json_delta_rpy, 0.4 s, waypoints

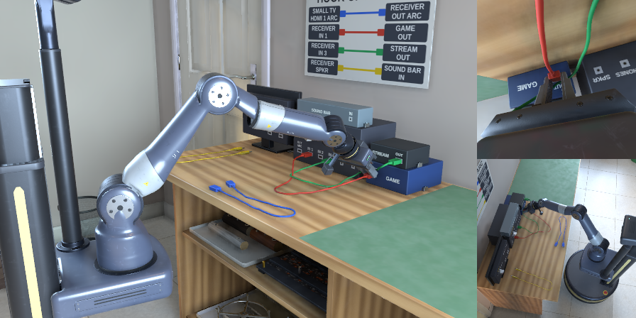R 783 -73 45, 73 16 -67, -21 98 0, 20. Base. Camera -113 -1179 478, 38 89 -27, 92 -39 -1

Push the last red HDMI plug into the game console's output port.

{"arm": {"position": {"x": -0.2, "y": -0.5, "z": -0.3}, "rotation": {"roll": 0.0, "pitch": -1.4, "yaw": -0.2}, "grip": 0.00}, "base": {"forward": 0.8, "left": 0.1, "turn_left": 0.0}}
